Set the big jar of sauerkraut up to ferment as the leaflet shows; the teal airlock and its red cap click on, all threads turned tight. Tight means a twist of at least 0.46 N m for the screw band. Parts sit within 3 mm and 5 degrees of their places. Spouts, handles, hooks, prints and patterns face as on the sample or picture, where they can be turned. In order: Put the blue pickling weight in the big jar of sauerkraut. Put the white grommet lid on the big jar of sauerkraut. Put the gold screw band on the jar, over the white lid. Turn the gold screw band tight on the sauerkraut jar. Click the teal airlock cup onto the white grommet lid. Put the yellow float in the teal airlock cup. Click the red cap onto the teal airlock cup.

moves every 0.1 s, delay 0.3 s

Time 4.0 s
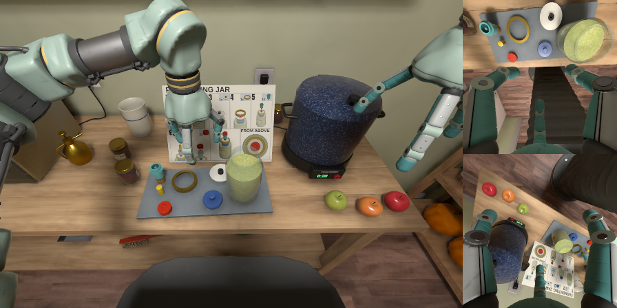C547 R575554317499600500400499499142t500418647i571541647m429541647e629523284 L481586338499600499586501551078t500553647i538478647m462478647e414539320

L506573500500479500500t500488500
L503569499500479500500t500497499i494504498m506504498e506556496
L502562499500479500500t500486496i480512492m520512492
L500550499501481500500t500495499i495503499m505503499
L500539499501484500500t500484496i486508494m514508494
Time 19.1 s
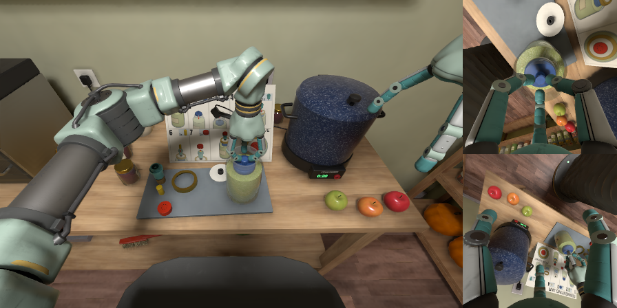C547 R581554317500600500400500499142t500418647i571541647m429541647e632524279 L511603349500600500495500600022t500520646i516491647m483490646e445557327

L465479531500479500500
L461505536500479500500
L462531534500479500500
L467548530500479500500
L473559523501479500500
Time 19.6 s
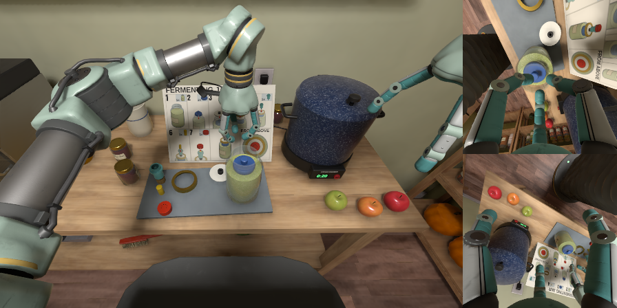C547 R580554317500600500400500499142t500418647i571541647m429541647e632524279 L504589356500600500470500596025t500520646i518490646m482490646e442547327

L479565518501479500500
L484568512501479500500
L488568508500479500500e499541496
L492565505500478500500e502537495
L494559503500479500500
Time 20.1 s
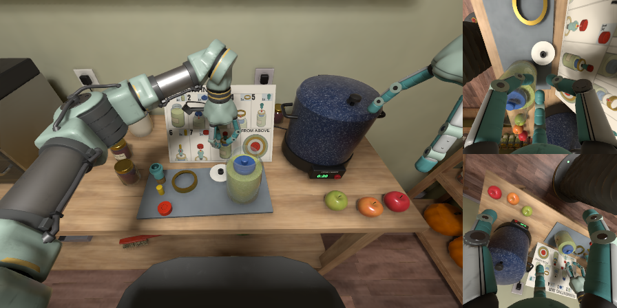C547 R581554317500600500400500499142t500418647i571541647m429541647e632524279 L493608367500600500445500584025t500521646i518490646m482490646e436558326

L496549501501481500500
L498538499501484500500e505519497
L499525499501489500500e503512497
L499515499500493500500
hold
